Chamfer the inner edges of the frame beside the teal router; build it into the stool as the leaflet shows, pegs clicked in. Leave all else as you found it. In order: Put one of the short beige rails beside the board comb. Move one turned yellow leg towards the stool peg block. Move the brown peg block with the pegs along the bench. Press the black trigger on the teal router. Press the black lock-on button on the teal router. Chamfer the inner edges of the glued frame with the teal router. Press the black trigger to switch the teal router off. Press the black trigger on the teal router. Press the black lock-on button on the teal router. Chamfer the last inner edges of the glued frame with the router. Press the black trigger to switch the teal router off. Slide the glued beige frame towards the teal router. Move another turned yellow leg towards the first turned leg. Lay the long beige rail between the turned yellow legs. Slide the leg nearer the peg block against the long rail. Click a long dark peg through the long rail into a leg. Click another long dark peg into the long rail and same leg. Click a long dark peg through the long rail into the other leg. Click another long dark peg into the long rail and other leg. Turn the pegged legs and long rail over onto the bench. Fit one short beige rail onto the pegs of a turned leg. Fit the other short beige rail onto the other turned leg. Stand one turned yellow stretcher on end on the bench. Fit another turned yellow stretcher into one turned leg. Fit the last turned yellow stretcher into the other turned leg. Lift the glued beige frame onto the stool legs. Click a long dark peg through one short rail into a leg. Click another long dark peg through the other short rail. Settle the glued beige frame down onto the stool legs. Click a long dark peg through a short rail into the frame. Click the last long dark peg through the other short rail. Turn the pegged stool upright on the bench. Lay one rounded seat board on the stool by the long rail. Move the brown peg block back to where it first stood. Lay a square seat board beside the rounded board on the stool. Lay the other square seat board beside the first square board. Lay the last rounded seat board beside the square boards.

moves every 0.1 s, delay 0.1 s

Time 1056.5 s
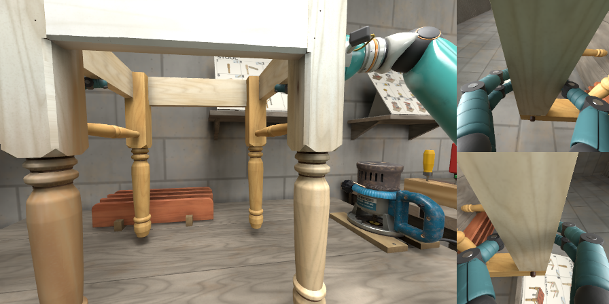C505 R532458344403499524501400502063t500454645i512533646m488534646e597518286 L438460333586500551501600498063t500547645i512466646m488466646e396519257 E491504

B500494500
R501497499501500501500 B500495500
B499495500
B499495500
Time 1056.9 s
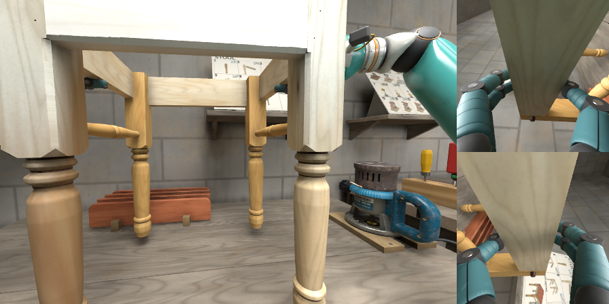C505 R532458344403499524501400501063t500454645i512533646m488534646e596518286 L438460333586500551501600498063t500547645i512466646m488466646e396519257 E491504

B500495500
B500495500
B500495500
B499495500
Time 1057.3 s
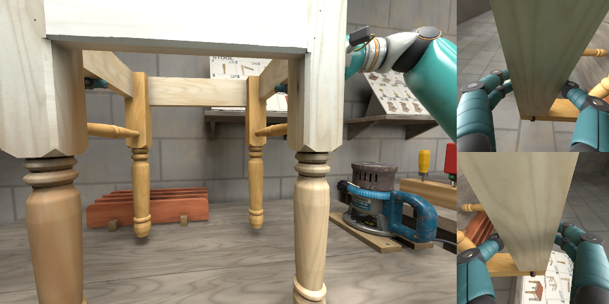C505 R532457344403499524501400501063t500454645i512533646m488534646e597518287 L438460333586500551501600498063t500547645i512466646m488466646e396519257 E491504

B499496500
B500496500
B500496500
B500496500
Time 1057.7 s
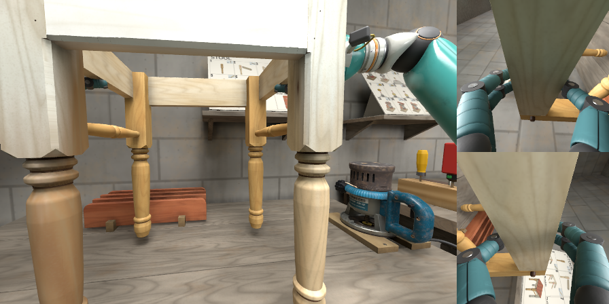C505 R532457344403499524501400501063t500454645i512533646m488534646e597518287 L438460333586500551501600498063t500547645i512466646m488466646e396519258 E491504

B500496500
B499497500
B499497500
B500497500
